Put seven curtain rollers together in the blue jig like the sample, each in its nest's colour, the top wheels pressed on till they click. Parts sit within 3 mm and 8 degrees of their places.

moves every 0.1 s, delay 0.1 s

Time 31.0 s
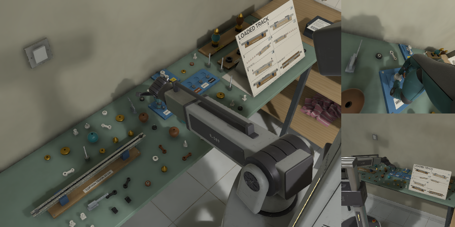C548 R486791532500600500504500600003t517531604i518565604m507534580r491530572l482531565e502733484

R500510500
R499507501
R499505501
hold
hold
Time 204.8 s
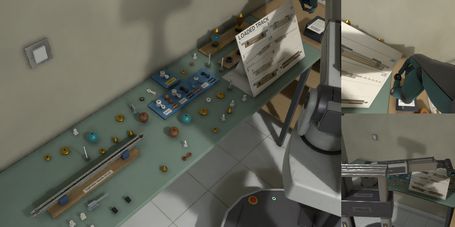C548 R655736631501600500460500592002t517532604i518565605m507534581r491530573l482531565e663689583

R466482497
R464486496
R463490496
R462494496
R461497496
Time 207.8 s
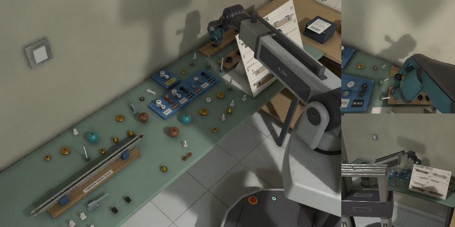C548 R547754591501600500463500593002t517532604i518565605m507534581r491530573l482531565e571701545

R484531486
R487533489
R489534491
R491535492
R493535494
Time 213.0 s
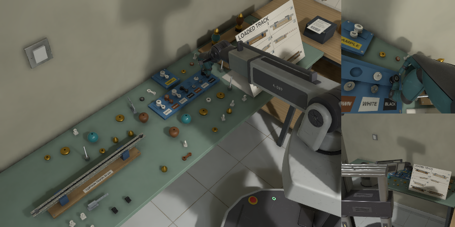C548 R538789584501600500463500593012t518526604i518569605m507536587r491531579l482532570e563732538

Rt500505500i500495500
Rt500508500i500492499
Rt500510500i501490499
Rt500503499i500497499m500500499r500500499
Rt501511494i502489493m500499497r500499497l501500498
Rt500495500i500498500m499500500r500500499l500500501
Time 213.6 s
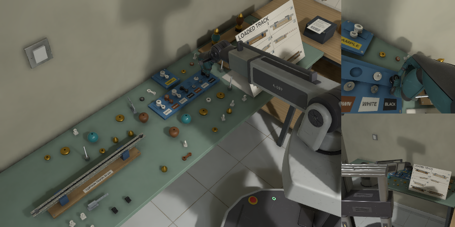C548 R538789584501600500463500593000t518535604i519560604m507536587r491531579l482532570e563732538

Rt500497501
Rt499499503
Rt500502501m500500501
Rt500504500i500499500
Rt501511494i502489493m500499498r500499497l501500498
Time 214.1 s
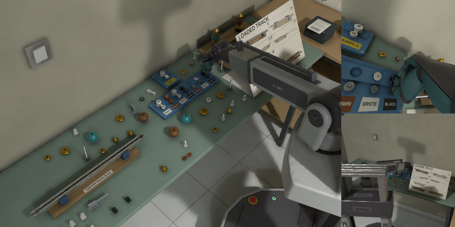C548 R538789584501600500463500593000t517536604i519558604m506536586r491531578l482532570e563732538

Rt500501500i500501500m501500500r500500499l500500501
R499503500m500500501
R500507500r500500501
R500510500
R500512500500500500500i499501501
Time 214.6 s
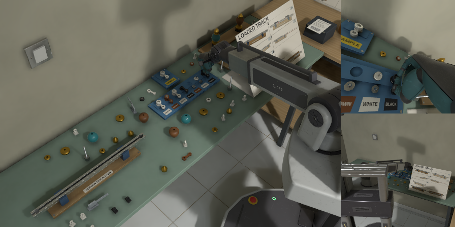C548 R538790584500600500463500593000t518539603i520557603m506536587r491531578l481532570e563733538

R500514500t500499502l501501500
R500515500i499502504r500500499
R500514500t500498504
hold
R500513500t501502501i500499502m500500498r500500498l501500499
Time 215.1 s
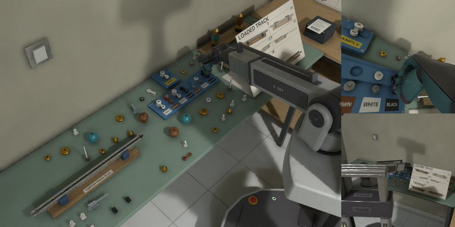C548 R538791584499600501463499593000t517540601i520556600m506536587r491531578l482532570e563734539

R500510500t501505500i500497501m500498496r500499496l501499496
R500504500i500496500m500498496r500499496l502499496
R500497500i500499501m500499497
R500491500t501499502i500502502m500500499l501500500
R500487500t500492503i498507503m500501502r500500501l500501502
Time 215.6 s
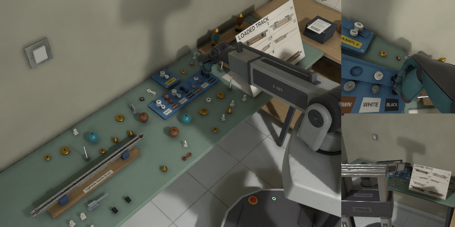C548 R538791584500600500463500593000t517543601i520554601m506534583r491530575l483531566e563733538

R500491500t500488502i498511503m500501503r500501503l499501504
Rt500489502i498509503m500501503l500501502
Rm500501502l500501502
Rl500500502
R499499500t500499500i500501500l500500502
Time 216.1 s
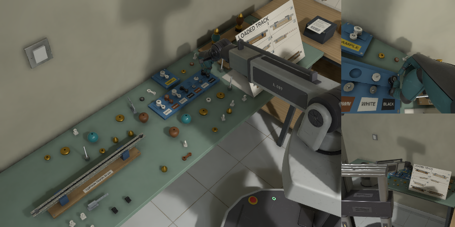C548 R538787584500600500463500593005t518530604i518565605m506536586r491531578l482532569e563730538

R499493500
R499484500
R499473500
R499464500
R500457500
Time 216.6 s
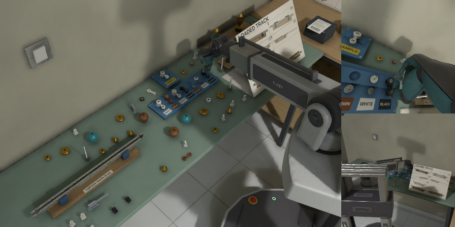C548 R538782584500600500463500593006t518530604i518566605m506536587r491532579l482532570e563724538

R500453501t500501500i500499500
R499456501t500503499i500497499m500500499r500500499
R499463500t500501500i500499500m500500501
R499473500t500502500i500499500m500500501
R499481501t501509496i502491495m500499498r500499497l500500499
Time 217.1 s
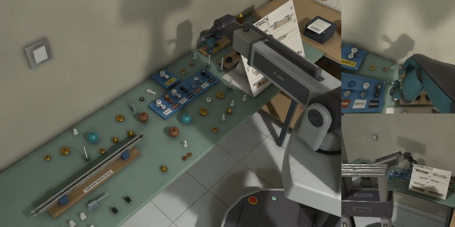C548 R538756584500600500463500593004t518531604i518564604m506536586r491532578l482532570e564705537

R499490501t499500500i500499500m500500499r500500499l500500501
Rt500501500i500498500l500500501
Rt499497502i499503502m500501501
R499501500t500499501
hold
B498495500
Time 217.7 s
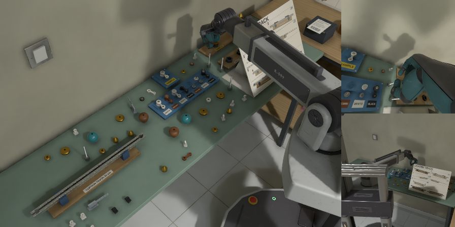C548 R538751584500600500463500593000t517534604i518561604m506536586r491532578l482532570e564700537

B494486500
B490475500
B487467500
B484460500
B482455500
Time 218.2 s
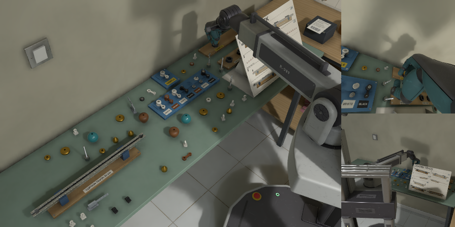C548 R546751591500600500463500593001t517533604i518562604m506537586r491532578l482532570e571701545

B481453500
B481453501
B481455501
B483458500
B486464500
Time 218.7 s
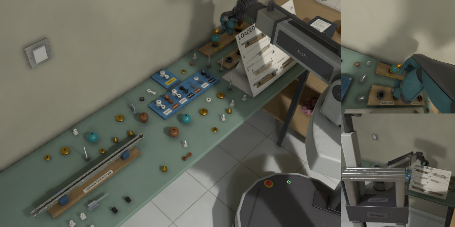C548 R565751610500600500463500593001t517533604i518562604m506537586r491532578l482532570e590700564

B489473500
B492482500
hold
hold
hold
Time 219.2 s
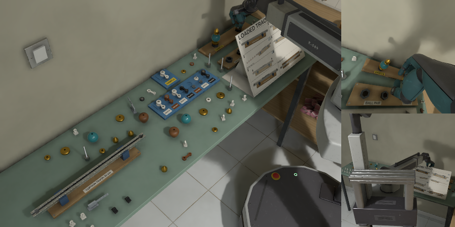C548 R575751620500600500463500593001t517533604i518562604m506537586r491532578l482532570e600700574

hold
hold
R502500508500497500500
R506500516500493499500
R511500526501488499500
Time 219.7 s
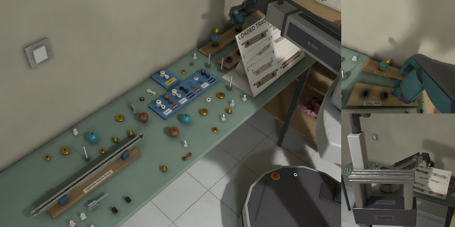C548 R575751621500600500461500592001t517533604i518562604m506537586r491532578l482532570e601700575

R515500535501485498500
R520501541501482498500
R525501544502479498500
R531500544502477498500
R535500540502477498500
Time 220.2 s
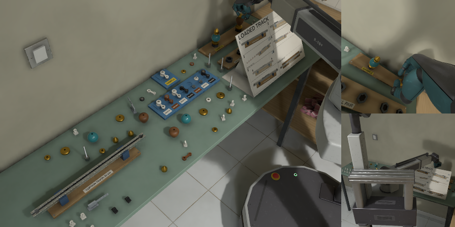C548 R585751641504600503435500576001t517533604i518562604m506537586r491532578l482532570e612701597

R540500535503477498500
R544500529503477498500
R548500523503478499500
R550500518503479499500
R551501513502480499500
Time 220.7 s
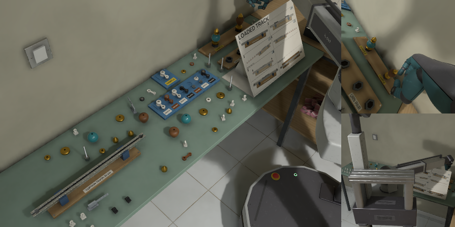C548 R609751659504599510409500541001t517533604i518562604m506537586r491532578l482532570e636701621

R551503510502481499500
R550511507502483499500
R547520504502484499500
R540531502502486499500
R531541502501489499500
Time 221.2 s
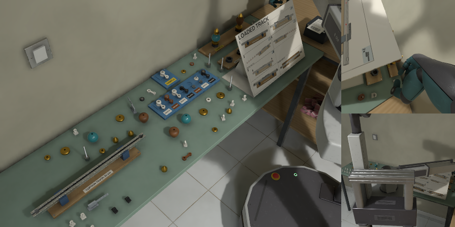C548 R637756664501599516400500508001t517533604i518562604m506537586r491532578l482532570e663705633

R522547501500493500500
R514548500500495500500
R507545500501497499500
R503539499
R501528499
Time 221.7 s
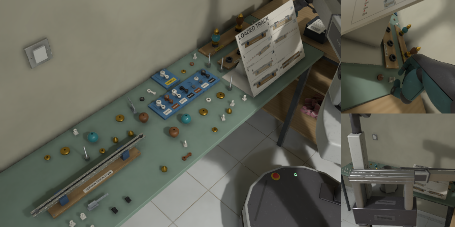C548 R649781665498598517400500494001t517533604i518562604m506537586r491532578l482532570e673727638

R499519499
R499510499
hold
R499499500
hold
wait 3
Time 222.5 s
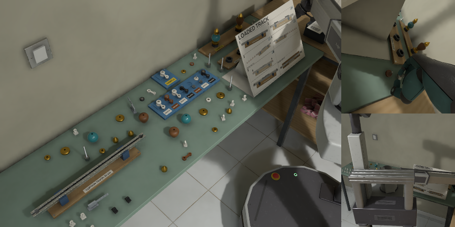C548 R649790665499598517400500494001t517533604i518562604m506537586r491532578l482532570e674735637

R499498499
hold
hold
hold
R496501496500499500500
R493503492
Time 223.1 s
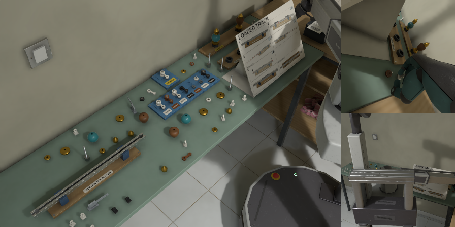C548 R649790665499598517400500494001t517533604i518562604m506537586r491532578l482532570e674735637

R492508491
R493513492
R495513495
R498511498t500502500i500499500
R499506500t500505500i501496499
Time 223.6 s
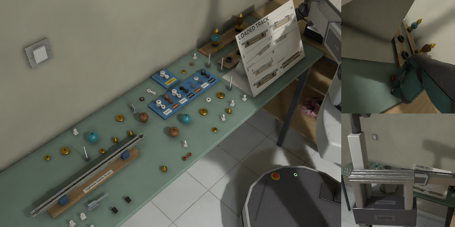C548 R646796661499598517400500493001t517533604i518562604m506537586r491532578l482532570e671739634

hold
Ri500500501
Rt500502500i499502501
Rt501498500i500499500
R499500499t501498499i501496498m500498497r500499497l501500498
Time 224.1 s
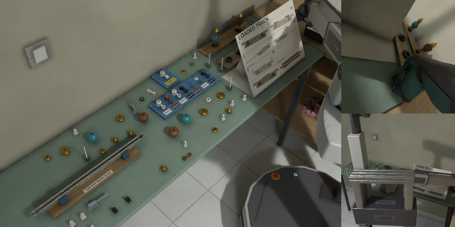C548 R646797661499598517400500493000t517538604i519560604m506537586r491532578l482532570e671741634

R503500496m500498496r500499496l501500497
R507500494t500501500m500498496r500499496l501499496
R508500493t500502500m500499496r500499496l501500497
R507500494i500499500l501500498
R505500496t500500499i500500501m500500501r500500501l500500501
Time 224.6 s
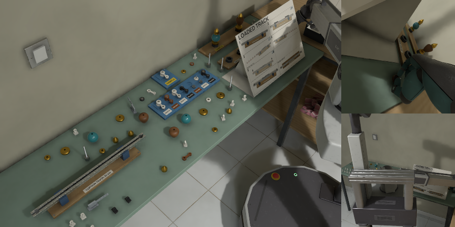C548 R649797659499598518400500493000t518537603i520557603m507534581r492530573l482531566e673741632

Rt500498500i500501501l500500502
Ri500502501
Rt500497500
Ri499503501
Rt500498500i499504501
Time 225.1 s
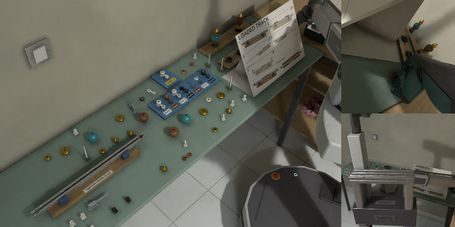C548 R650797658499598517400500493000t518535603i520557603m507534583r492531575l482531567e675741631

Ri499504501
hold
R499498500i500503501
R499494500
R499488500i500502501m500501501r500500501l500501501
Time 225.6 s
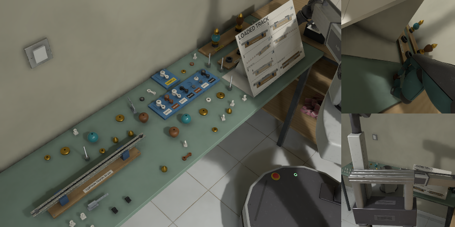C548 R650796658499598517400500493000t518534603i519561603m507534583r492531575l482531567e675740631

R499484500499501500500t500498501i499503501m500501503r500501502l500501502
R501484502496508500500t500495501i499505501m500501503l500501502
R504488504493515500500t500498501i499502501l500501502
R505494505491518500500t500496500i499504501m500501501r500500501
R504499505491518501500t499494501i499506501
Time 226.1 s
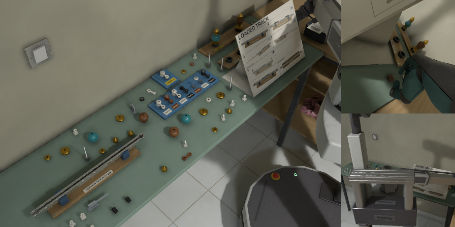C548 R652789659501600510400500509005t518530604i518565605m507536586r492532577l482532569e675734631

R503502504493514501500m500501501
R502504502496509501500t499496500l500500501
R500503500498505500500
hold
hold
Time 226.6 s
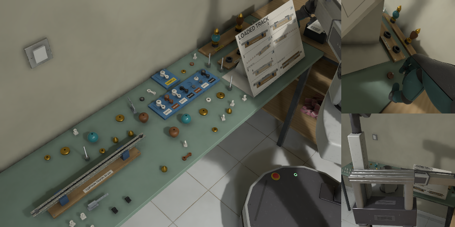C548 R653791660500600500404500528015t517524604i517571606m507537587r492531578l481533570e677735632

hold
R495502497
R491506495
R490512495
R492517496
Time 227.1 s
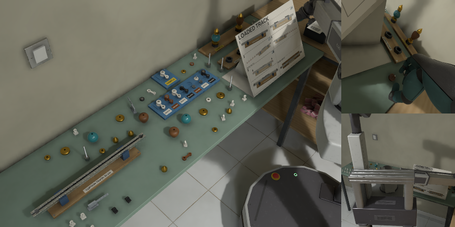C548 R651793659500600500404500528015t517524604i517571606m507537587r492531578l481533570e676736631

R495516497
R498513499
R499507499
hold
Rt501503500i500497501
Rt501505500i501496501
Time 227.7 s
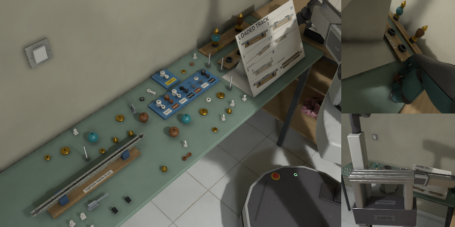C548 R649798658500600500404500528015t517524604i517571604m507537587r492531578l481533570e674742630

Ri500496501
Rt500503500i500496501
Rt500502500i500496500
Rt500502500
Rt500502500i501496500
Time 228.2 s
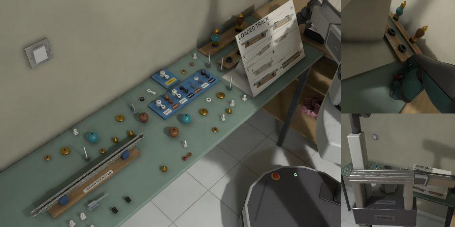C548 R649798658499600500404499528007t518529604i518566604m507537587r492531578l481533570e674742630

Rt500503500
Rt500499500i500500501
Rt500500499i500499500m500499498r500499497l501499499
Rm500498496r500499496l501499497
Rt500502499i500498500m500498496r500499496l501499496
Rm500498496r500499496l501500497
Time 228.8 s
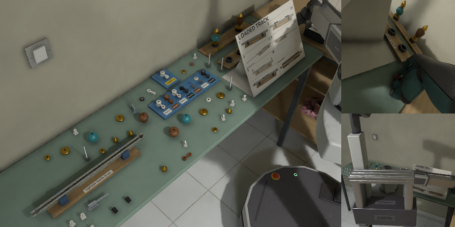C548 R649799658500600500404500528005t518530604i518564604m507535584r492531575l482532568e674742630

Rm500499496r500499496l501500497
hold
R501500500m500500497r500500497
R501497500m500500499
R500494500r500500499
R499492500m500500501l501500501
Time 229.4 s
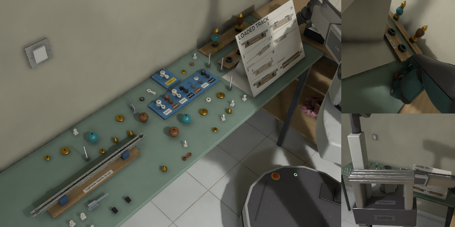C548 R650798658500600500404500528003t518531604i518564605m507534579r492530571l482531564e674742630

R499491499r499500500
R499491499
R499487500m500500501
R499480500l501500501
R499473500r500500501
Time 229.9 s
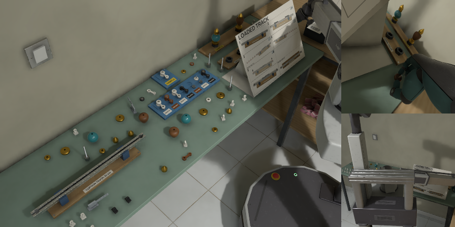C548 R650792658500600500404500528003t518531604i518565605m507534580r492530572l482531564e674737630

R499467500
R499463500
R499462499
R499462500
R499462500
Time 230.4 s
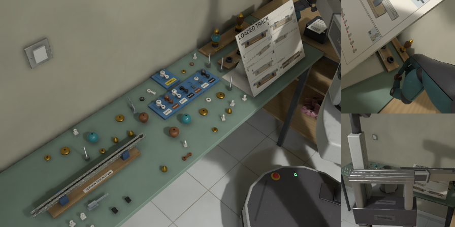C548 R650773658500600500404500528003t518531604i518565605m507534580r492530573l482531565e674722629

R499463500
R499463500
R499463500
R499462500
R499463500
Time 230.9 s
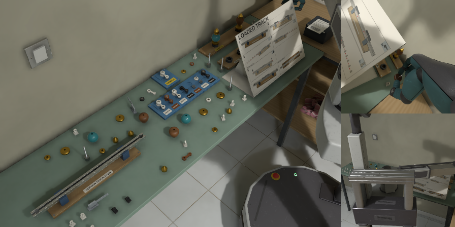C548 R650752658500600500404500527003t518531604i518565605m507534580r492530573l482531565e674703629

R499462500
R497463499500502500500
R494464498500506500500
R488469495500512500500
R482478493500517500500
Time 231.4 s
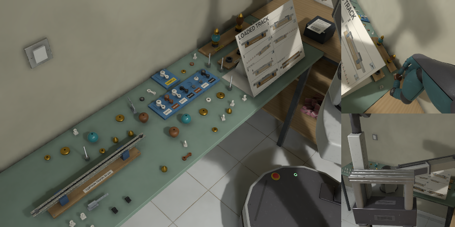C548 R648732658500600500406500534003t518531604i518565605m507534580r492530573l482531565e673686628

R478486491500521500500
R475492489500522500500
R472495487501522500500
R469496485501521500500
R467498482500519499500
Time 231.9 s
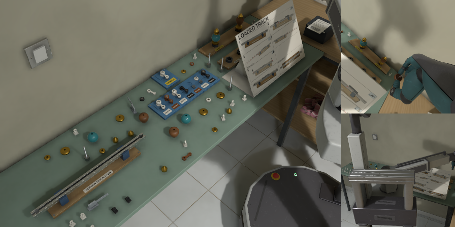C548 R636726652500600500426500568003t518531604i518565605m507534580r492530573l482531565e660680613

R467499481500517499500
R467499480500516500500
R467500479500513500500
R467500479501511500500
R468500479500510500500
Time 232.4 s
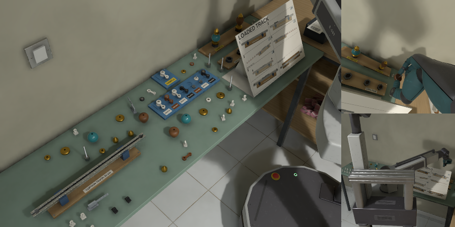C548 R618725641500600500450500587003t518531604i518565605m507534580r492530573l482531565e640679596

R468500479500509500500
R468500478500508500500
R468500478500507500500
R469500478500506500500
R469500478500506500500
